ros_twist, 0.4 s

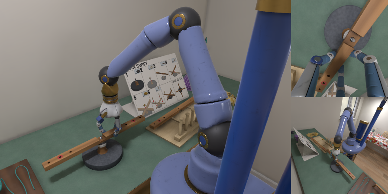R 468 104 921, 0 1 -100, 100 1 0, 42, tips 0 -18 150, 27 22 149, -27 22 149. Base. Camera -168 472 1471, 67 -58 -47, -65 -76 1

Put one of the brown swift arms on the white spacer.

twist: {linear: {x: 0.000, y: 0.001, z: -0.021}, angular: {x: 0.00, y: 0.00, z: 0.00}}
gripper: {position: 0.028}
thumb: {thumb_x: 0.000, thumb_y: 0.000, thumb_z: 0.000}
index: {index_x: 0.000, index_y: 0.000, index_z: 0.000}
middle: {middle_x: 0.000, middle_y: 0.000, middle_z: 0.000}
cmd_vel: {linear: {x: 0.000, y: 0.000}, angular: {z: 0.000}}
